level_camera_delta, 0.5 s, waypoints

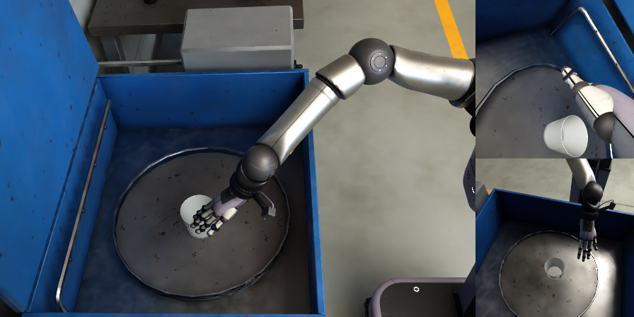R -79 1009 647, 17 99 1, -98 17 -8, 24, tips 46 87 63, 22 118 85, 4 129 85, -15 122 82. Camera 1186, -5 77 64, 100 7 0

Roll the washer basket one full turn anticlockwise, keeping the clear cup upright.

R481627502500497496501t500500500i501503496m500500500r500500500
